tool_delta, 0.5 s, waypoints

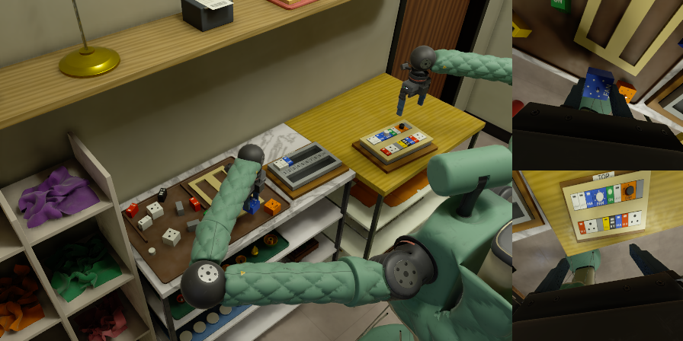R 593 1024 1514, 0 100 0, 81 0 58, 110. L -18 1193 1169, 0 100 0, 57 0 82, 44. Base. Camera 2130, 0 67 75, 100 0 0

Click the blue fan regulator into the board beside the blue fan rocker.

R501501501 L508604486500500568490 B500500500
